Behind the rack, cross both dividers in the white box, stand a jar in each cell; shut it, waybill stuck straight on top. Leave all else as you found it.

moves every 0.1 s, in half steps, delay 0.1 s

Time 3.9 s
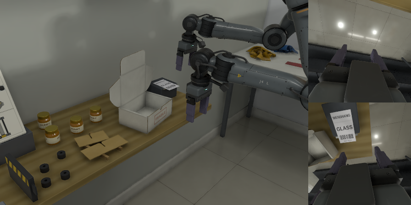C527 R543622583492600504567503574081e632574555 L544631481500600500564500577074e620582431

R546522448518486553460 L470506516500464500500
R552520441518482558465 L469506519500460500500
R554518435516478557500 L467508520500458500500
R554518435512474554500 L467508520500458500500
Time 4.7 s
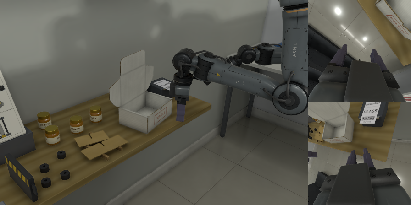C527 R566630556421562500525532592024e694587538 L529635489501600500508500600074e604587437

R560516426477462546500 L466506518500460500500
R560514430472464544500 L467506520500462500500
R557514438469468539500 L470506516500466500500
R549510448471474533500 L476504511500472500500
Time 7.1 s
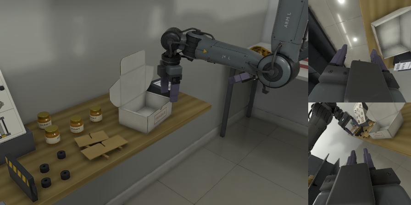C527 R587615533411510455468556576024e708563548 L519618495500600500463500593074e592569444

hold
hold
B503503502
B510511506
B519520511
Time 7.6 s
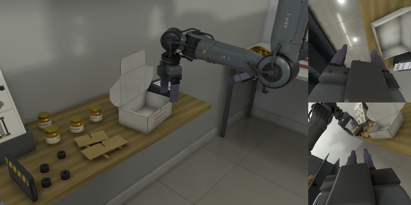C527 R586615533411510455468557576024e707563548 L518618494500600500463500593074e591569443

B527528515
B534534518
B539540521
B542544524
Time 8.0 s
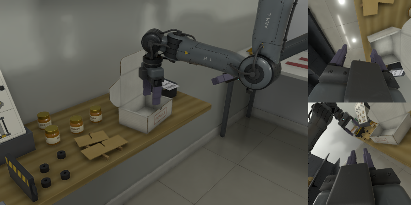C527 R565615529414510451464556574024e689563550 L499618487500600500458499591074e577569440

B543546525
B542545525
B540543523
B537539521
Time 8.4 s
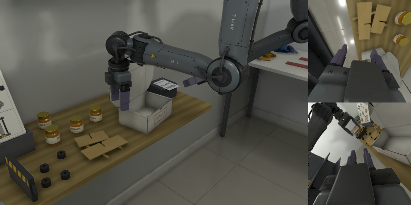C527 R534615520418509444458556571024e656563551 L471618473500600500451499587074e553569433

B532533518
B526526515
B519519511
B510510506
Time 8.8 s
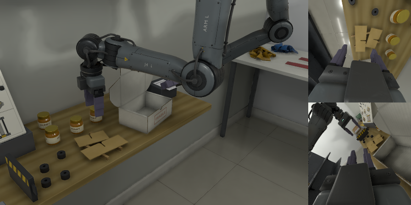C527 R513615513421509440454556569024e632563551 L453618463500600500447499585074e536569427

hold
hold
hold
hold
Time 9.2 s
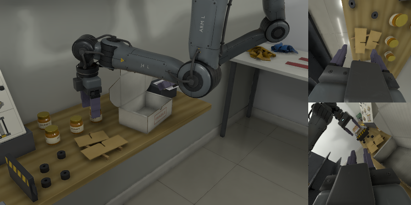C527 R511615512421510439454556569024e627563551 L452618462500600500446500584074e533569426

hold
hold
L495510504
L488524512
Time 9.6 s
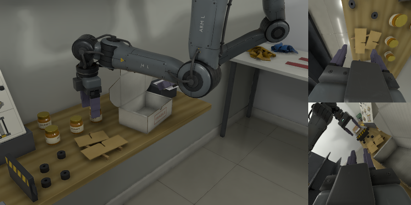C527 R511615512421509439454556569024e628563551 L451618462500600500446499584074e533569426

L478542524500502500500
L470556530
L465566534500502500500
L464570537
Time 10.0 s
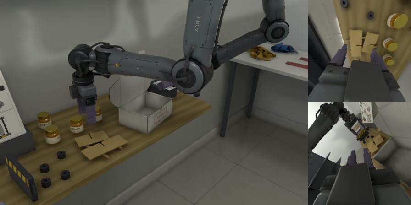C527 R511615512421509439454556569024e627563550 L446629467500600500447500585074e529569432

L465568534
L466564531498502501500
L472556529
L476544524501502502500
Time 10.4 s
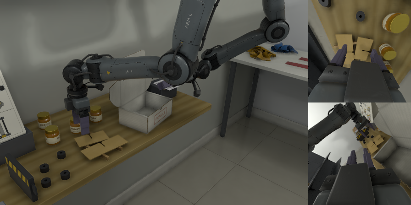C527 R511615512421509439454556569024e627563550 L438644475500600499448501586074e520568443

L485528516
L491516509
hold
hold
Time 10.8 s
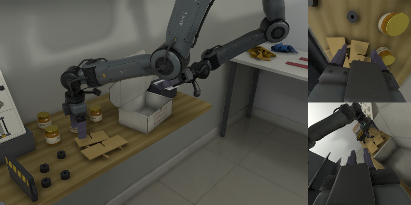C527 R511615512421509439454556569024e627563550 L435650478500600500449500586074e515566448

hold
hold
hold
L500506500
L500514500
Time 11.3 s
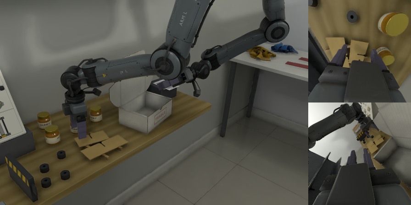C527 R511615512421509439454556569024e627563550 L435649478500600500449500586074e515566448

L500522500
L502528499
L500530500
L500528500
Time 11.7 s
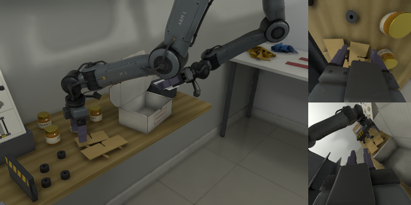C527 R511615512421509439454556569024e627563551 L435654478500600500449500586074e513565449

L500524500
L500520500
L500512500
L500506500
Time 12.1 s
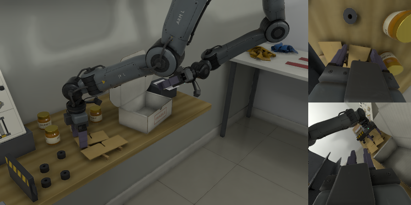C527 R511615512421509439454556569024e627563550 L435660478500600500449500586074e511564451

L500504500
hold
L499500498
L499500498500500500490
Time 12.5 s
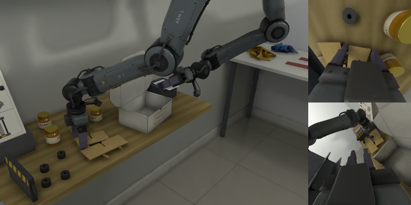C527 R511615512421509439454556569024e627563550 L435661478500600500449500586074e510564451

hold
hold
hold
hold
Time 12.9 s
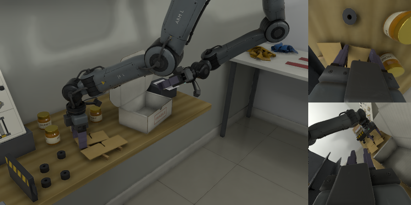C527 R511615512421509439454556569024e627563550 L435661478500600500449500586066e510564451

hold
Le498502492
Le496504482
Le494504474
Le493504470
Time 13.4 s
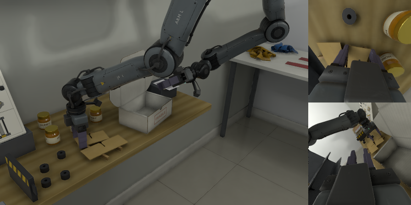C527 R511615512421509439454556569024e627563550 L435661478500600500449500586066e510565449

Le490502474
L500498500
L500490500e500502487
L504478503
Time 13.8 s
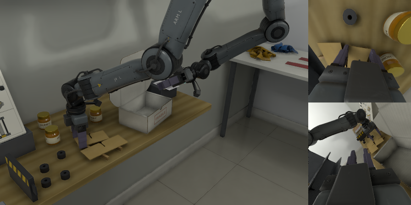C527 R511615512421509439454556569024e627563551 L435660478500600500449500586066e509565444

L504464500501504502500
L510452502505508506500
L520446504509516515500
L529442506513524523500
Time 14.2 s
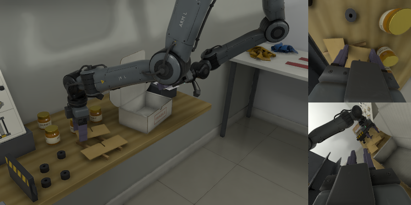C527 R511615512421509439454556569024e627563551 L437651478496600503453496588066e514567440

R499500498 L538440506516530530500
R494500492 L543436506518534534500
R487500482 L546436509521536535500
R478500473 L544434510521536535500
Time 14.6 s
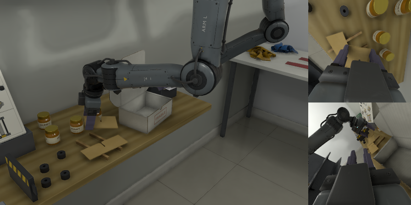C527 R510615511421509439454556569024e627563550 L445637480475595518478476595066e535569430

R470500463 L546432509521536535500e585484449
R466500456 L546432509521536536500e576478445
R465498454 L547434511520536537500
R467498458 L550434512519534535500
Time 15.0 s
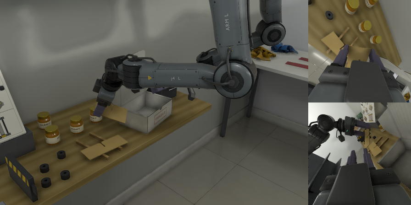C527 R503615503421509439454557568024e622566546 L456622482459582540512461591066e554566420

R468500460 L550432512521534535500
R474500464 L544438510519532531500
R479500474 L539448508516528525500
R486500484 L529462506512522521500
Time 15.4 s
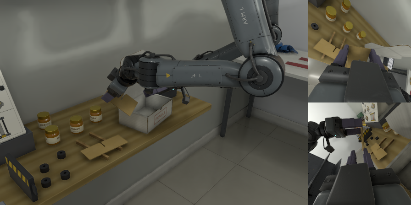C527 R497615494421509439454556568024e617568541 L466608484454564561543457579066e566559407

R494500492 L518476505509514514500
R498500496 L510486502505506506500
hold
hold
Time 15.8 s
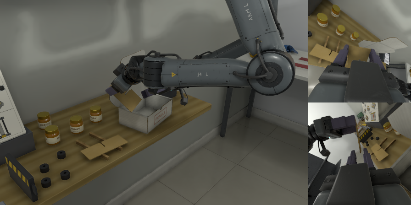C527 R496615492421509439454556569024e615568539 L470603485454557568554457572066e569556402

hold
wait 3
R494500496
R487500491499500498500
R477502484
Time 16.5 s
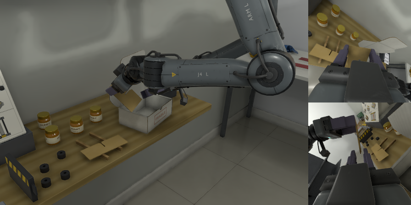C527 R495615492421510439454557568024e614568539 L470604485454557568554457572066e569556402

R474504481499500498500
R471502480
R474502481500500500475
R482502484
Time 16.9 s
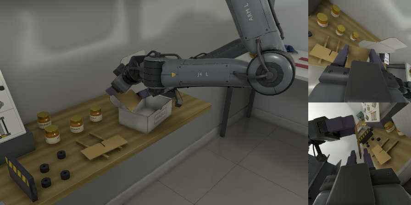C527 R489615488421510439455557568024e609569537 L470603485454557568554457572066e569556402

R489502492
hold
R499500498
hold
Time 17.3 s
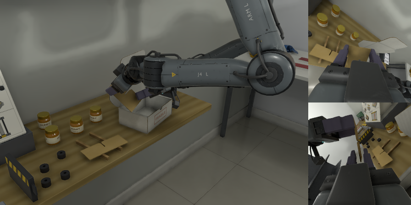C527 R487616486421510439454557568024e606569536 L470603485454557568554457572066e569556402

hold
hold
hold
hold
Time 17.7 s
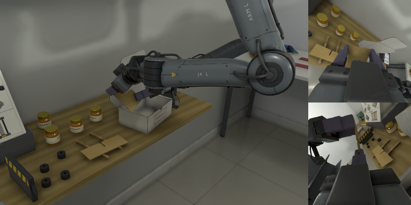C527 R487616486421510439455557568001e606569536 L470603485454557568554457572066e569556402

L500500500500500500513
hold
hold
hold
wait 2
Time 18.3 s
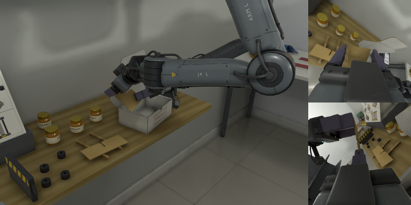C527 R487616486421510439454557568001e606569536 L470603485454557568554457572079e569556402

L505494491
L511486482500502500500
R501502502502498499500 L520480473496506502500
R505502506504496498500 L522484467495512503500
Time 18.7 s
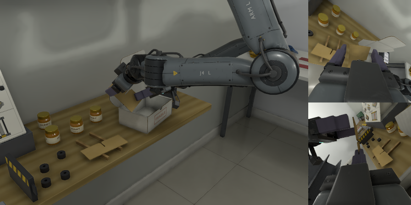C527 R487616486421510439454557568001e606569536 L472601483455557569555457572079e570554400

R520506519512488497500 L517504479490524507500
R533512533522480494500 L508524494483536510500
R543518550532472492500 L503538505481544511500
R552522555538466491500 L501548506479546512500
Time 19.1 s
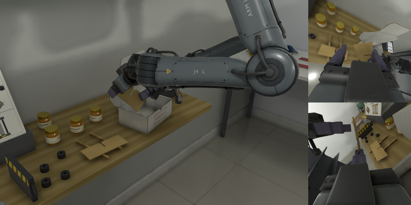C527 R492618491429521432448550569001e608569543 L475604479466562571571468562079e564552391

R558524557538462491500 L499550507477548513500
R559524561538462491500 L501550506476548511500e410514491
R557522561538464491500 L498548505478548510500
R560522562540464490500 L500548504479548512500
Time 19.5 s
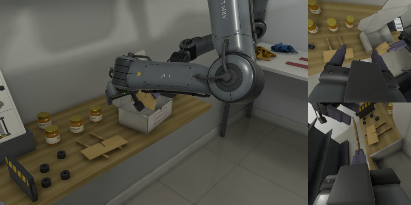C527 R505623505452546426432534565001e608565562 L475615481486572568592484536079e545555386

R557522560538464491500 L497548504477546513500
R550518556533468491500 L497548504476546511500
R537514542523478493500 L499550503476548511500
R520508524514486496500 L498548501477548513500
